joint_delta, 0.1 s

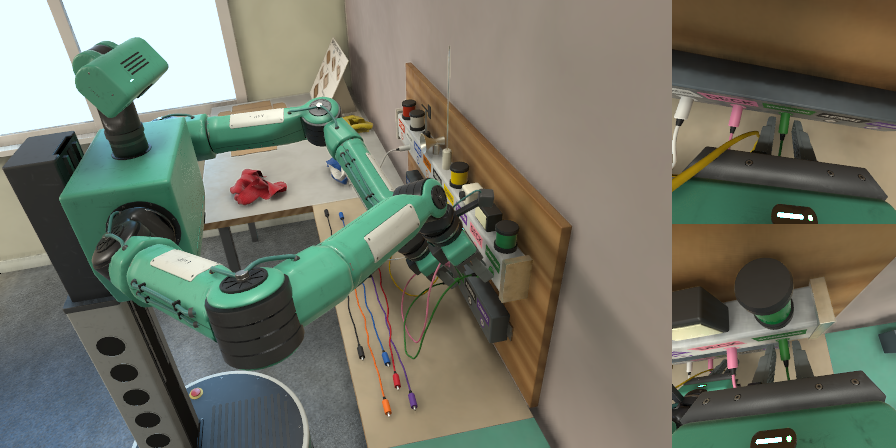R joints 117 54 -116 104 -104 60 -126, 693 -316 279, 57 0 -82, 1 -100 1, 24. L joints 93 -5 -112 73 63 -65 90, 695 -137 107, 57 0 -82, 0 -100 0, 24. Torso joints 628. Base. Camera 374 -1021 913, 7 83 -56, 98 -15 -10

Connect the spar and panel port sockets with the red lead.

R514510504520502520514500 L517509510542501476521500
